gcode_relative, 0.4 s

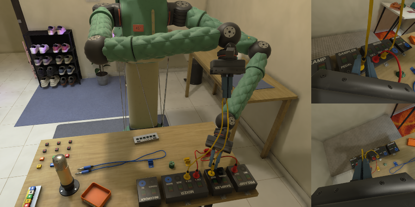R 906 198 434, 53 -9 -85, -17 -99 0, 3. L 937 192 95, 68 -47 -56, -57 -82 0, 13. Base. Camera 1482 -157 817, -82 14 -56, 17 99 1

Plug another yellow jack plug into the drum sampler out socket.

T1 G91 G1 X0.1 Y0.3 Z-7.0 A0.0 B0.0 C0.0 S0.0
T2 G91 G1 X-0.1 Y0.1 Z-5.9 A-0.1 B-0.3 C0.0 S0.1
